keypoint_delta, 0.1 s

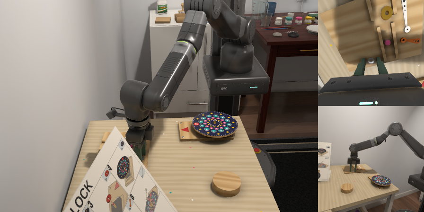R -78 666 813, 0 100 0, 24 0 97, 32. Camera 686, -2 51 86, 100 3 0

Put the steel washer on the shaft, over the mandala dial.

R500502499505500519495500483
